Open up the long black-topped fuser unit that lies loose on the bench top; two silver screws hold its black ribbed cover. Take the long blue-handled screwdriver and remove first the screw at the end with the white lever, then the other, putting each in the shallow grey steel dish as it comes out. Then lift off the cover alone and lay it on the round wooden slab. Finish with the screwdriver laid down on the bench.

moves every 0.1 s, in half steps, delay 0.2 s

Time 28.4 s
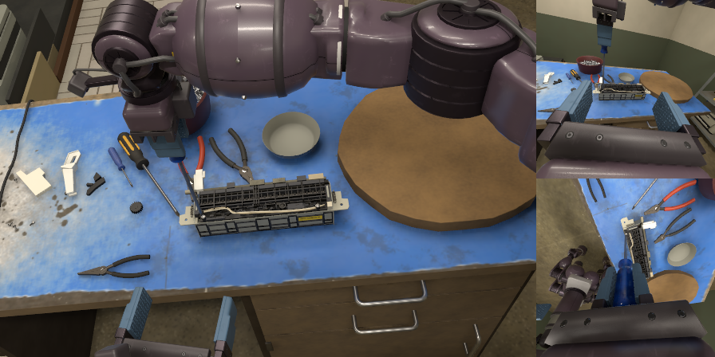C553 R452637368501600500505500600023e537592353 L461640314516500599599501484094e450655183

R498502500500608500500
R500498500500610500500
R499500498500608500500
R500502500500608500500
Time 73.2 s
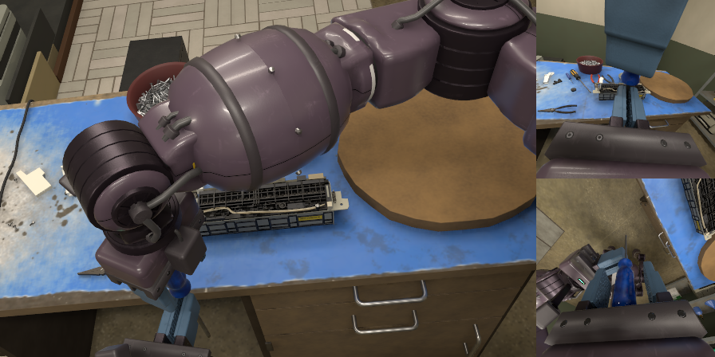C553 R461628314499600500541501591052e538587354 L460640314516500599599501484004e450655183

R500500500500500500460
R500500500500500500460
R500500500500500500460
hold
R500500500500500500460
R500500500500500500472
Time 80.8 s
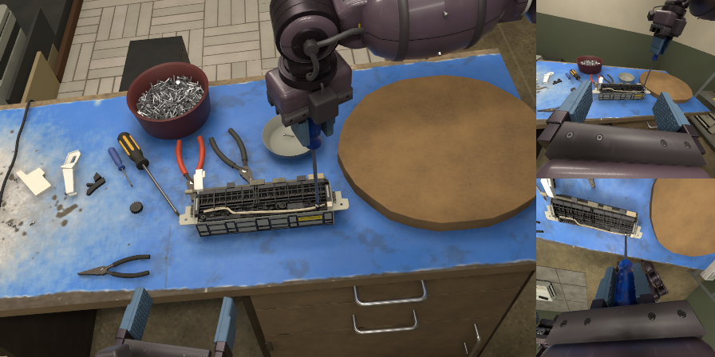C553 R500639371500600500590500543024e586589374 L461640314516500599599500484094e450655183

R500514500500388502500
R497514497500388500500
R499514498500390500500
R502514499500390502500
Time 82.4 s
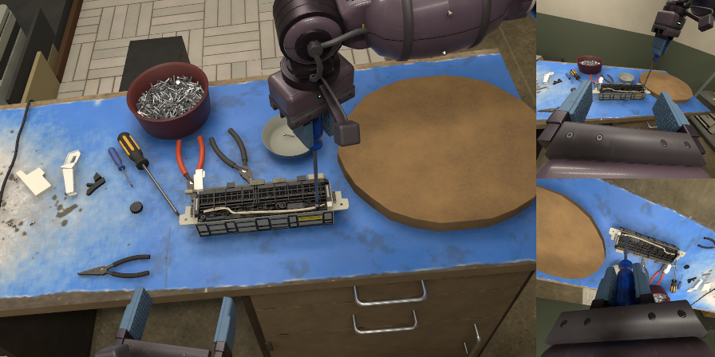C553 R500639370500600501421500439024e587588374 L461640314516500599599501484094e450654183

R500514502500434500500
R500514500500474500500
hold
hold
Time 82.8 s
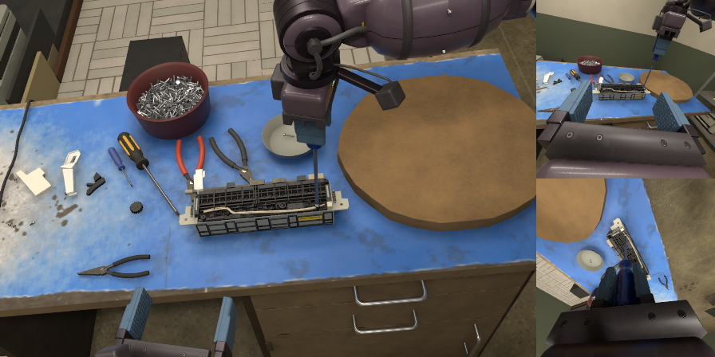C553 R500639371500600500476500403024e587588374 L461640314516500599599501484094e450654183

R500504500
R500496500500506500500
R498494501498544500500
R500496498500584502500e500492500
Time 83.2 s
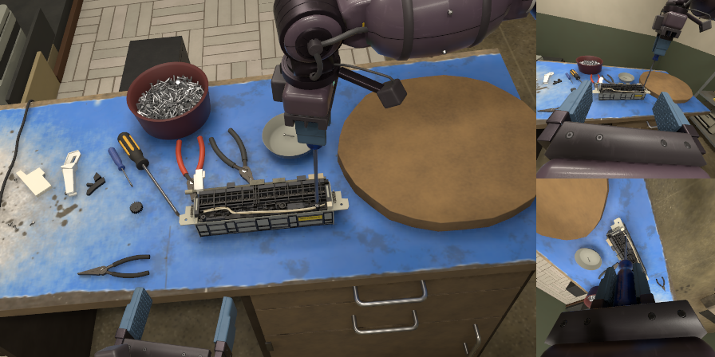C553 R501639371500600500478500403024e587588374 L461640314516500599599501484094e450654183

R503500497500604502500
R498500500498608500500
R496500499498608500500
R497502497500608500500
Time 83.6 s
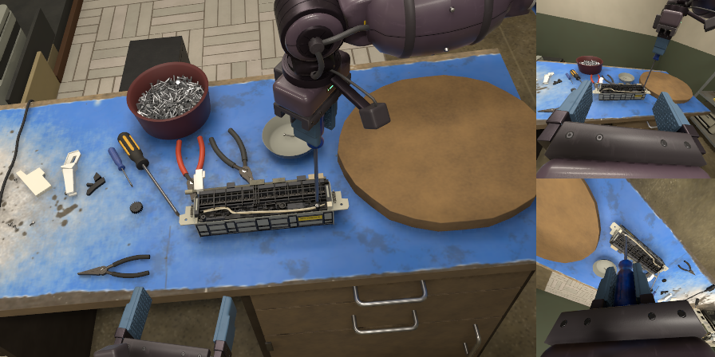C553 R501638370499600500432500427024e588587374 L460639314516500599599501484094e450655183

R499502498500608500500
R501500502498608501500
R500500502498608501500
R498500500500608500500e498496500
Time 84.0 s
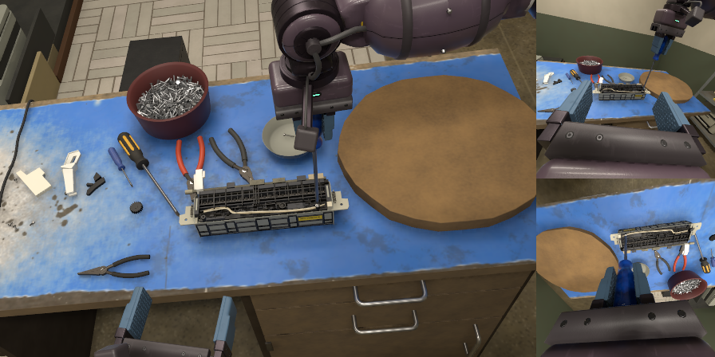C553 R500638370500600500400500499024e587587374 L461639314516500599599501484094e450655183

R499502498500608500500
R497500503498608500500
R501502504498608501500
R498500500500608500500
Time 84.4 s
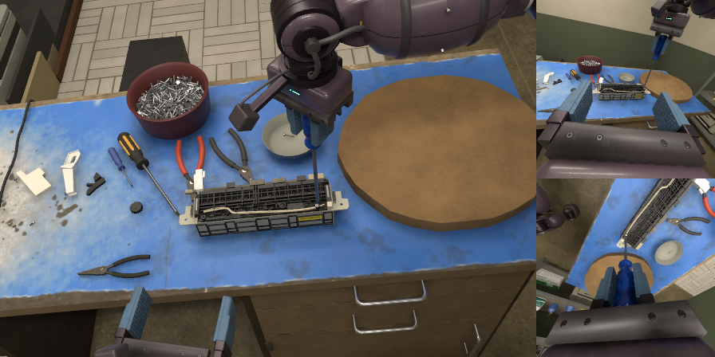C553 R500638370500600500431500572024e587587374 L460640314516500599599501484094e450654183

R500500498500608500500
R498500500500608500500e500496500
R499502504498608500500
R501500504498608501500
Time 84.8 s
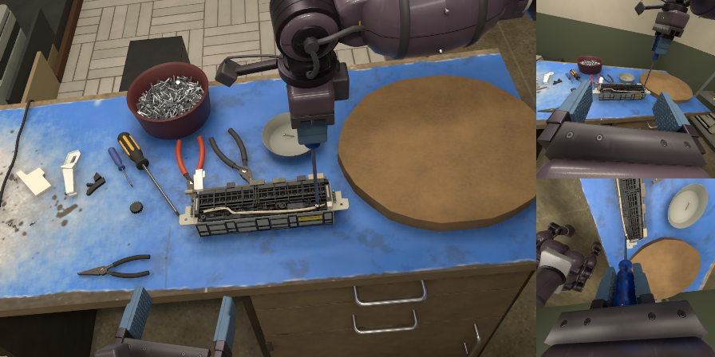C553 R500638370500600500504500600024e586588374 L460640314516500599599501484094e450654183

R504500501500608502500
R502500500500608500500
R500500502498608500500
R500500502498608500500
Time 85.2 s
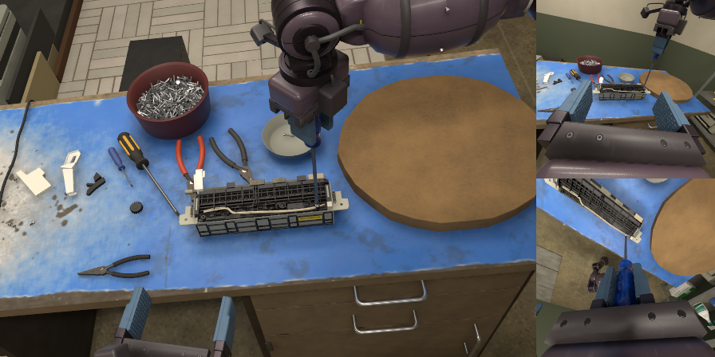C553 R500638371499600500576501566024e587588374 L460640314516500599599501484094e450654183

R501500502498608500500e500494500
R502500499500608500500
R500500498500608500500
R500500500498608500500
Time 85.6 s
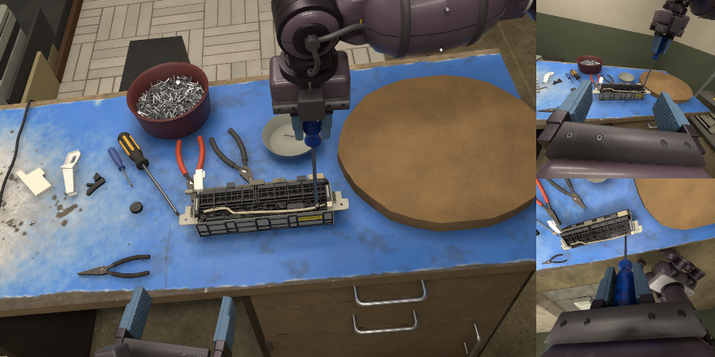C553 R500638371500600500600500490024e587588374 L461640314516500599599501484094e450654183

R500500500498608500500
R501500496500602500500
R500502498500564500500
R502504500
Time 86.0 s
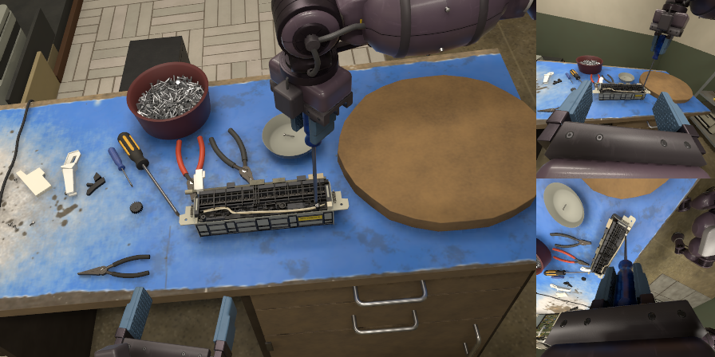C553 R500638371500600500561500421024e587588374 L460640314516500599599500484094e450654183

R502510500
R500512500500500500500
R500512500
hold
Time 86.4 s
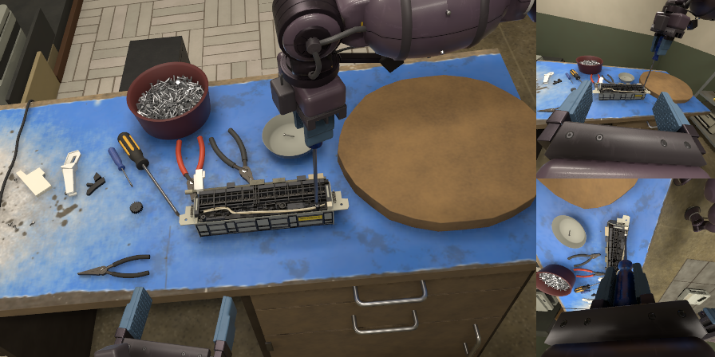C553 R500639371500600500537500407024e587589374 L461640314516500599599501484094e450654183

hold
hold
R500504500
R500498500
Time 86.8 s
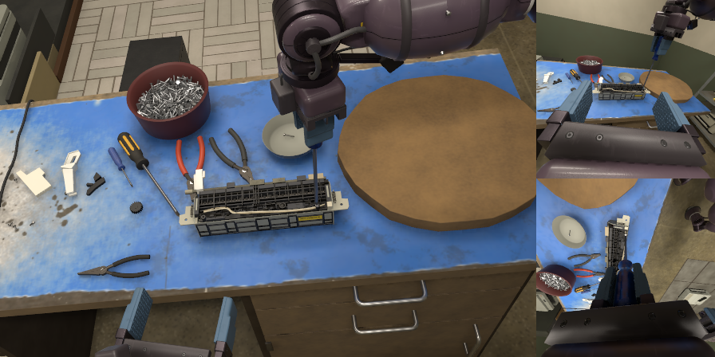C553 R500639371500600500537500407024e587589374 L461640314516500599599500484094e450654183

hold
R502498500
R502506500
R500512500
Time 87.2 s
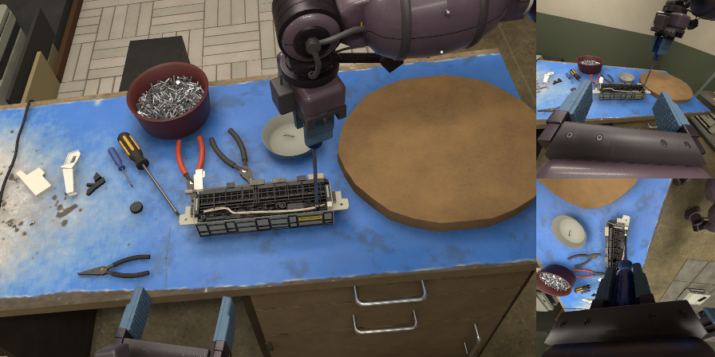C553 R500639371500600500537500407024e587589374 L460640314516500599599500484094e450655183

R500512500
hold
hold
hold
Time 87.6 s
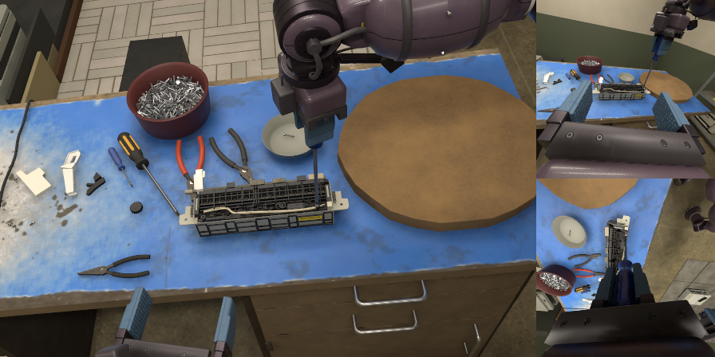C553 R500639371500600500537500407024e587589374 L461640314516500599599501484094e450654183

R500512500500456500500
R500512502500410500500
R500512502500392500500
R500512502500390500500e500498500
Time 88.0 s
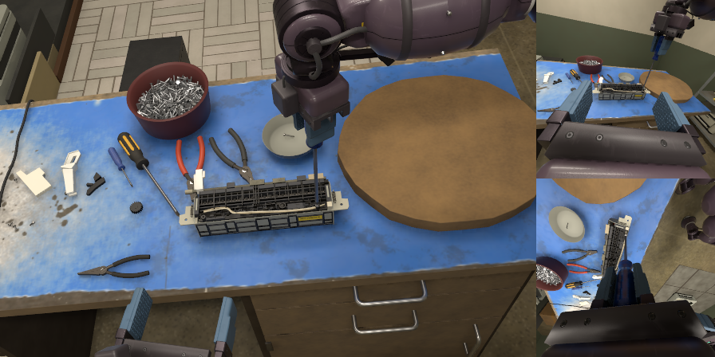C553 R500639371500600500556500417024e587589374 L461640314516500599599500484094e450654183

R500512502500388500500e500496500
R498512501500388500500
R500512498502388500500
R499512496502388500500
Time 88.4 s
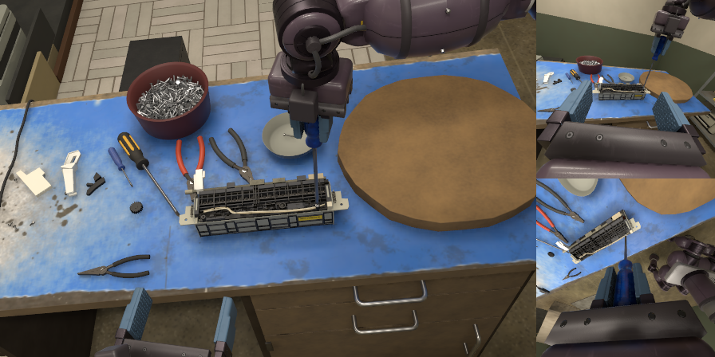C553 R500639372500600500599500483024e587588374 L461640314516500599599501484094e450654183

R500512500500390500500
R497512497500390498500
R500512498500388500500
R500512498500388500500
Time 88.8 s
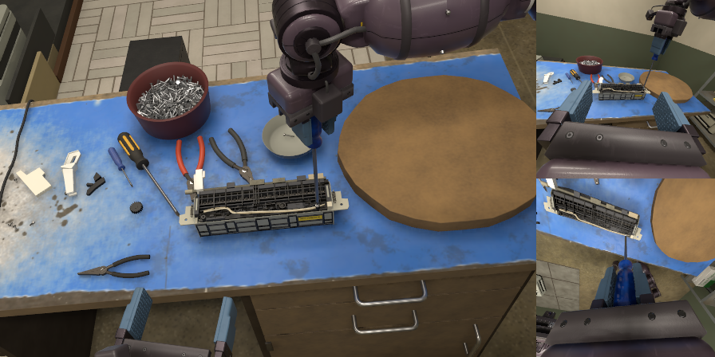C553 R500639371500600500586500551024e587588374 L461640314516500599599501484094e450654183

R500512502498388500500
R499512498500388498500
R500512498500390500500
R502512499500390500500e502498500
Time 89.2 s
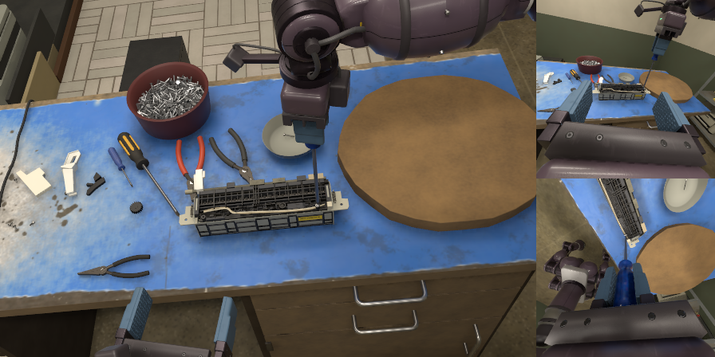C553 R500639371500600500521500598024e586588374 L461640314516500599599501484094e450654183

R502512499500388500500e502498500
R500512498500388498500e502500500
R500512498500388498500
R504512499500388500500
